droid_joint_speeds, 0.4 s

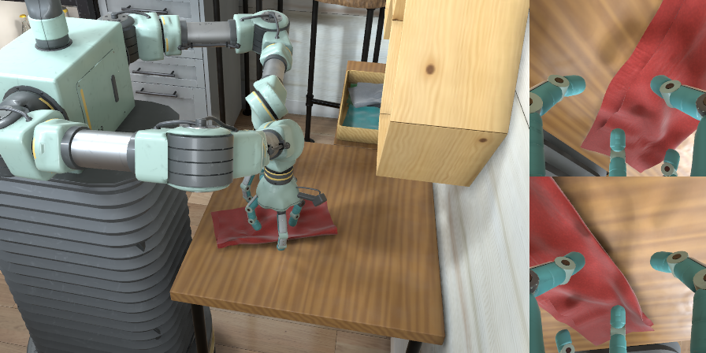R joints 101 12 -118 97 -102 75 8, 477 -26 44, 0 0 -100, -63 -78 1, 74, tips 0 -45 147, 39 22 147, -39 23 146. L joints 88 29 -99 115 -126 98 48, 427 99 47, 0 0 -100, 99 -15 0, 74, tips 0 45 147, 39 -22 147, -39 -22 147. Torso joints 262. Base. Camera 621 -846 846, -16 77 -62, 98 21 0

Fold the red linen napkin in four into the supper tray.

[-0.06, -0.01, -0.03, -0.02, -0.04, -0.04, 0.02, 0.47, 0.000, 0.000, 0.000, 0.000, 0.000, 0.000, 0.000, 0.000, 0.000, -0.08, -0.02, -0.02, -0.03, -0.06, -0.03, 0.10, 0.48, 0.000, 0.000, 0.000, 0.000, 0.000, 0.000, 0.000, 0.000, 0.000, 0.000, 0.000, 0.000, 0.000]
